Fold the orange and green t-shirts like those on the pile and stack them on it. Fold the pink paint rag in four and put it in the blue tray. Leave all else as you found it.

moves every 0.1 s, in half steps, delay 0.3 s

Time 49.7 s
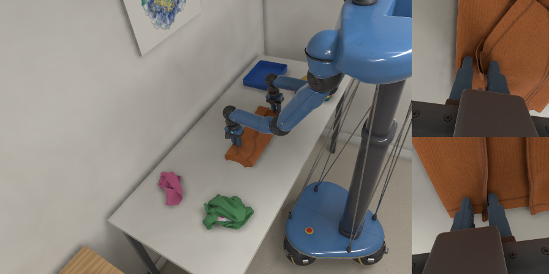C544 R559827621512599493417514554023e618759581 L494826558508600495584491446023e547751507

R475504516507500511500 L477502516506500506500
R475502516505500508500 L475502514504500504500
R477500516504500506500 L475502516502500504500
R479490512504500504500 L475492516502500504500
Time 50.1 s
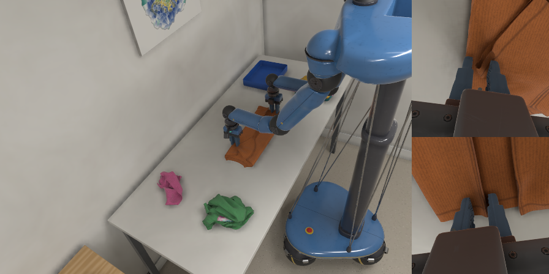C544 R555828624504600498416505554023e618759581 L490826561503600499584497446023e545750509

R485472509 L479478512
R491458507 L478466494
R501452508 L476462468
R507450509 L474460444
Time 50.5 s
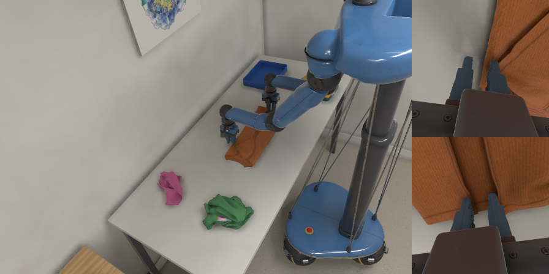C544 R550825627501600500416500554023e616759582 L484824564501600500584500446023e542747512

R511450509 L471460430
R513450509 L468462421
R515452509 L468462419
R513452509 L468462421
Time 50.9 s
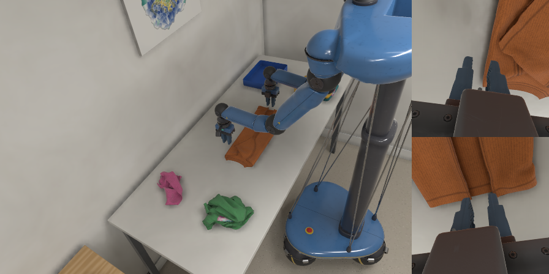C544 R551814629500600500416500554023e617759583 L478815554500600500584500446023e542750505

R513452509 L468462421
R511462509 L474470440
R506482504 L488486471
hold
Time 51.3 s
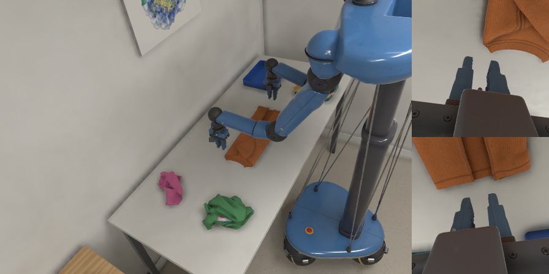C544 R555803631500600500416500554023e617759583 L471807536500600501584500446023e541752498

hold
hold
B500497500
B500488500
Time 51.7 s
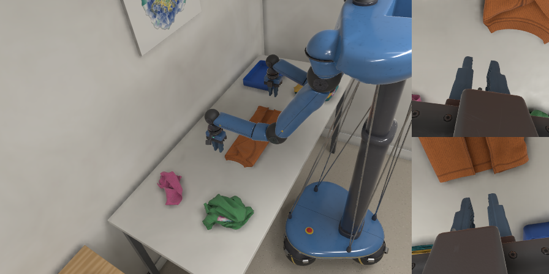C544 R555801632501600500416500554023e617759584 L470805532501600500584500446023e541752496

B500477500
B500465500
R505504508498500502500 B500456500
B500449501
